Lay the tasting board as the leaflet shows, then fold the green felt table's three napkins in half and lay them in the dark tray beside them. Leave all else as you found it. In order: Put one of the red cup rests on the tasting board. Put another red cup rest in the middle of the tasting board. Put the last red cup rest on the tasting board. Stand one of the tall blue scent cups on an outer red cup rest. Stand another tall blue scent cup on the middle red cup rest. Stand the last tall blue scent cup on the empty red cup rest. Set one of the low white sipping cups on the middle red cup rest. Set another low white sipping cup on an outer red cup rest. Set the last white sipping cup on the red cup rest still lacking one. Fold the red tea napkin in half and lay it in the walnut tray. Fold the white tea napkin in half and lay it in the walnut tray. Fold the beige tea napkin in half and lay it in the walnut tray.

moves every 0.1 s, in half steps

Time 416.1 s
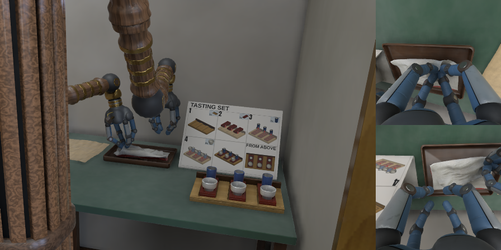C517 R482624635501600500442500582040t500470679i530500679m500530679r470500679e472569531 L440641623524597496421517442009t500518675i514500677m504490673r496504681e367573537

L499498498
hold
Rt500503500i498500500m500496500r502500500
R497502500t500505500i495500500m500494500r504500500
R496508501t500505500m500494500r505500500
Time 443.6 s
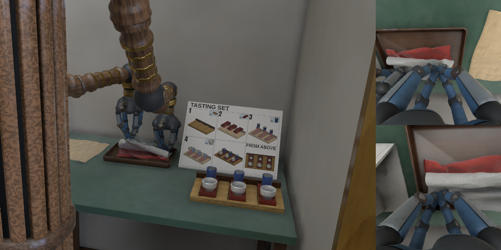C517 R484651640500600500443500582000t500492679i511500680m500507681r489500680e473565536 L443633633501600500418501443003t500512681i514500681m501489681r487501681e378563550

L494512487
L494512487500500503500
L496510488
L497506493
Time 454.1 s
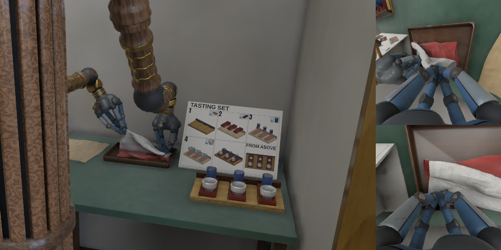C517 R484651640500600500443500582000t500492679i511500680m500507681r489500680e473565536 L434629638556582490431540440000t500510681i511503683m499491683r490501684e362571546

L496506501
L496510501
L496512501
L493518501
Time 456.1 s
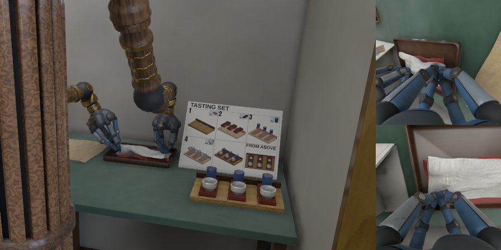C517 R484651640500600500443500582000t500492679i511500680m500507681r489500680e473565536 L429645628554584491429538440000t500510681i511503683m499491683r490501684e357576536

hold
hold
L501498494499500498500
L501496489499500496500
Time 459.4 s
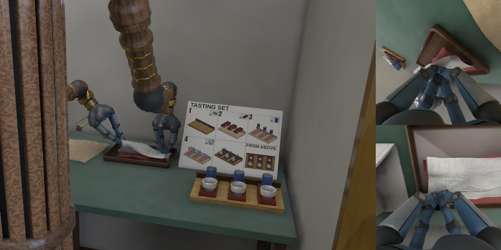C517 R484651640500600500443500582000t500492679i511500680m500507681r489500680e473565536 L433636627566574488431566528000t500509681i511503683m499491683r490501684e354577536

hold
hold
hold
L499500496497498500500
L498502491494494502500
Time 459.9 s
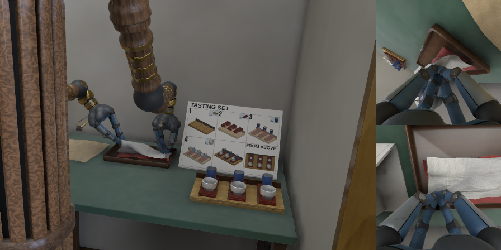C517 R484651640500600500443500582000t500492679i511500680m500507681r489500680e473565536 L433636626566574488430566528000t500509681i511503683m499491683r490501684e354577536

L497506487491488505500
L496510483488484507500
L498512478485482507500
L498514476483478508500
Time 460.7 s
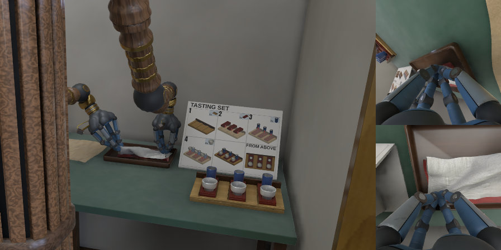C517 R484651640500600500443500582000t500492679i511500680m500507681r489500680e473565537 L432643619559580490419558490000t500509681i511503683m499491683r490501684e354579529

L500514484487476516500
L500512487487476516500
L501512489487480513500
L501510492490484510500
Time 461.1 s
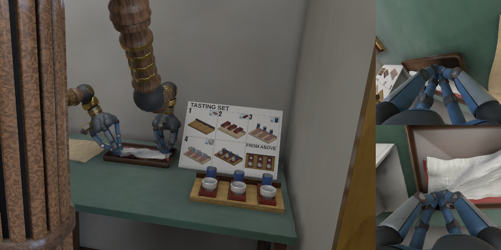C517 R484651640500600500443500582000t500492679i511500680m500507681r489500680e473565537 L433646617552585491417547471000t500509681i511502683m499491684r490500684e355580527

L499506493492486506500
L498504494494490505500
hold
L500498497
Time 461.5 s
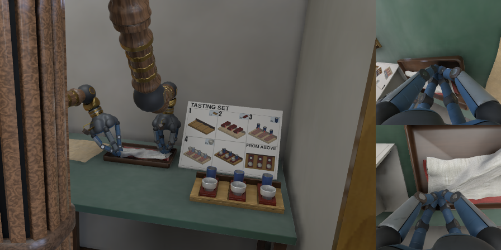C517 R484651640500600500443500582000t500492679i511500680m500507681r489500680e473565537 L432647616550586491418544464000t500509681i511502683m499490684r490500684e355580527

hold
hold
L499500498501498507500
L500500500500494516500
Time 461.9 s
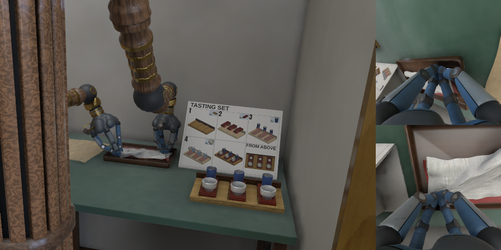C517 R484651640500600500443500582000t500492679i511500680m500507681r489500680e473565537 L432647616547588492417541463000t500509680i511502683m499490684r490500684e355580527

L502500499502490524500
L503500497502486532500m501552461
L503500497500484536500
L504500499500486536500
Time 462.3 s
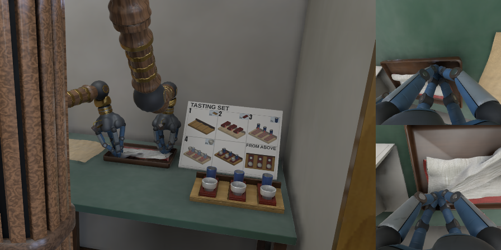C517 R484651640500600500443500582000t500492679i511500680m500507681r489500680e473565537 L433648616526597496414521454000t500509680i511502683m499490684r490500683e359578529

L503500500503488529500e536486520
L500502497501492520500
L500500497500496510500
hold
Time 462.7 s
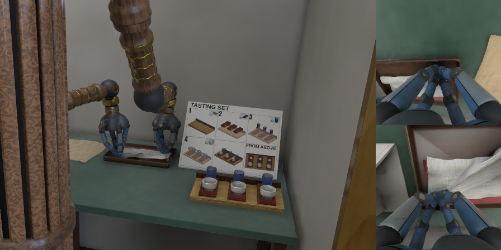C517 R484651640500600500443500582000t500492679i511500680m500507681r489500680e473565537 L433648617514599498414511450000t500509680i511502683m499490684r490500683e364576532

hold
hold
L499500498500500503500t500473481i457498468m501547467r547500467
L499498498500498503500t500492492i481498486m501524484r523500484
L499498498501498504500t500513497i508498494m501493494r492500494
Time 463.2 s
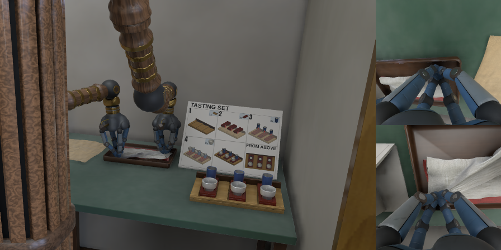C517 R484651640500600500443500582000t500492679i511500680m500507681r489500680e473565537 L433648616513599498414510449000t500509680i512502683m499490684r490501684e365576532

L497498497502496506500t500519500i518498496m501480496r479499497
L499498498501496507500t500519501i521496497m501481495r477499496
L499498498501494507500t500512501i516498500m500480499r482499500
L500496500502494509500t500504500i506500501m500492501r494500500
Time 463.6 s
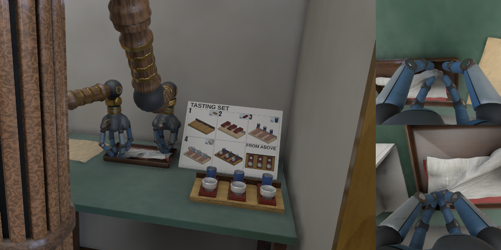C517 R484651640500600500443500582000t500492679i511500680m500507681r489500680e473565537 L433648616508600499416506446037t500529679i530499678m500473677r471500678e366576532

L499496498502494509500m500497501
L500498497502496509500t500499500i501501500m500499500r501500500
L500500497501496507500t500499500i499500500m500501500r501500500
L500500497499498506500
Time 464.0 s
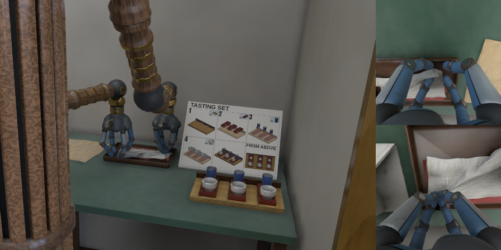C517 R484651640500600500443500582000t500492679i511500680m500507681r489500680e473565537 L433648616501600500418501443041t500529679i530500678m500469678r470500679e368575534

L499498498500498503500
Lt500501500
Li500501501
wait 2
L499492498
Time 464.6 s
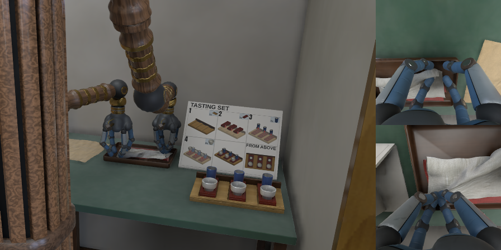C517 R484651640500600500443500582000t500492679i511500680m500507681r489500680e473565537 L433648616500600500418500443041t500530679i529500679m500470679r470500679e368574534

L498484501
L500472503i501500500
L501464507501500502500
L505460519
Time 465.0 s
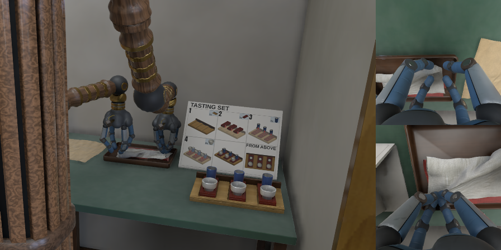C517 R484651640500600500443500582000t500492679i511500680m500507681r489500680e473565537 L433643617500600500418500443041t500530679i530500679m500470679r470500679e369574535

L507460531
L506466533
L505474529
L505482522
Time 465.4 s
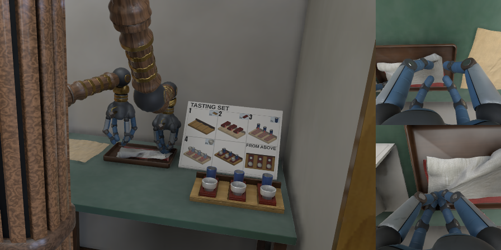C517 R484651640500600500443500582000t500492679i511500680m500507681r489500680e473565537 L434636624499600500418499443041t500530679i530500679m500470679r470500679e372570541

L503486516
hold
L498496501
L499498498
hold
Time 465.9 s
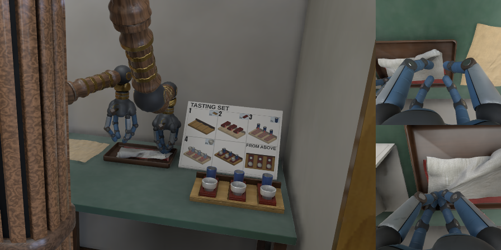C517 R484651640500600500443500582000t500492679i511500680m500507681r489500680e473565536 L435634626499600500418499443041t500530679i530500679m500470679r470500679e373569543

hold
L499498498500504497500
L499498498502510496500
L496500498504516492500
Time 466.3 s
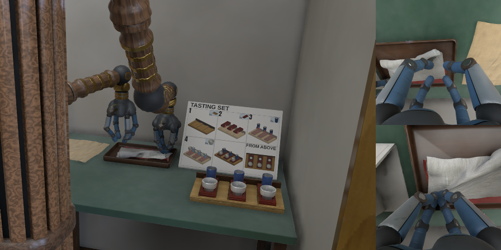C517 R484651640500600500443500582000t500492679i511500680m500507681r489500680e473565536 L435634627501600501415502447041t500530679i530500679m500470679r470500679e372570542

L496500498504520489500
L496500498504526489500
L497500500506530488500
L496502498504532486500
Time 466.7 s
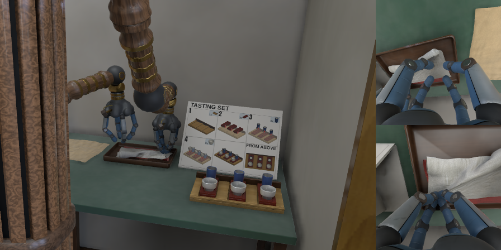C517 R484651640500600500443500582000t500492679i511500680m500507681r489500680e473565536 L435635627511599503407511465041t500530679i530500679m500470679r470500679e368572539

L495502497506532485500
L496498498506532485500
L494500499504532486500
L496500501504532486500
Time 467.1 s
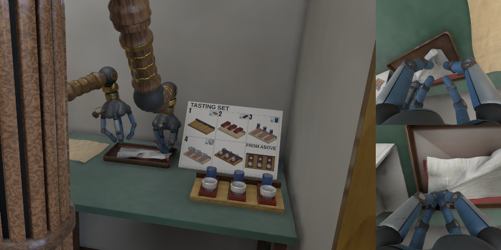C517 R484651640500600500443500582000t500492679i511500680m500507681r489500680e473565536 L435635627522598503403522490041t500530679i530500679m500470679r470500679e364574537

L496502498504530486500
L496502498506530485500
L497500500506532485500
L496500501504532486500
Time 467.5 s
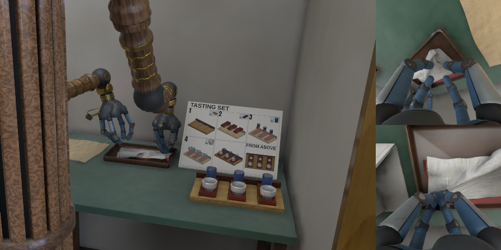C517 R484651640500600500443500582000t500492679i511500680m500507681r489500680e473565536 L435635627533595500406532514041t500530679i530500679m500470679r470500679e360576536

L497500500504532486500
L497500500505530483500
L496500498505530483500
L494500499504532486500
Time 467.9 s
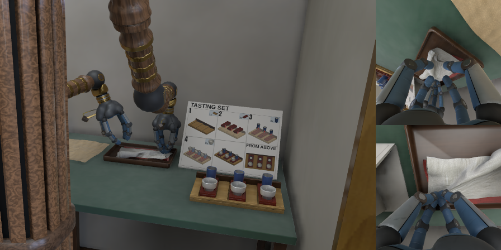C517 R484651640500600500443500582000t500492679i511500680m500507681r489500680e473565536 L434636626542590494417541536041t500530679i530500679m500470679r470500679e358576537

L497500500504532486500
L497502500504532486500
L497502500506532485500
L497500500506530485500
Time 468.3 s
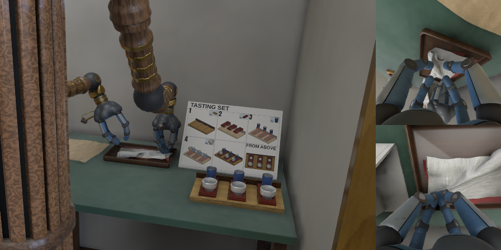C517 R484651640500600500443500582000t500492679i511500680m500507681r489499680e473565536 L435636626549586486433548557041t500530679i530500679m500470679r470500679e357574540

L497500500504530486500
L497500500504532486500
L497500500504532486500
L497500500504530486500
